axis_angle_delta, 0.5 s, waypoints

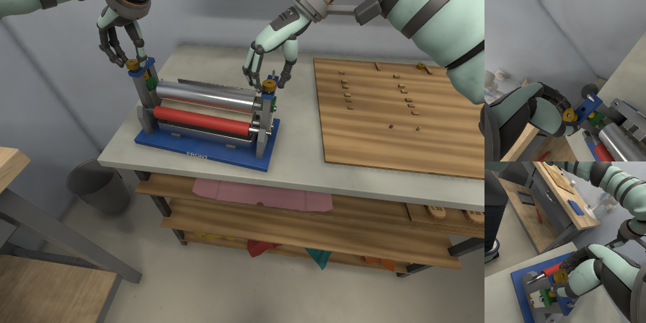R 590 -50 177, -2 -1 -100, -19 98 -1, 28, tips 13 19 105, 18 59 106, 3 60 106. L 667 221 179, 3 1 -100, -31 -95 -2, 28, tips 13 -19 105, 18 -60 105, 3 -60 105. Base. Head 0 34. Camera 234 0 401, 62 0 -78, 0 -100 0

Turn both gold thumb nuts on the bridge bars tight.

right position: 0.0 0.1 0.0; rotation: -0.02 -0.01 -1.00 23.8; gripper: 0.5; thumb: 0.0 0.9 -0.2; index: 0.0 -0.9 -0.1; middle: 0.0 -0.6 -0.1
left position: 0.0 0.0 0.0; rotation: 0.00 0.00 -1.00 23.8; gripper: 0.4; thumb: 0.0 -0.9 -0.2; index: 0.0 1.0 -0.1; middle: 0.0 0.7 0.0
base: 0.0 0.0 0.0
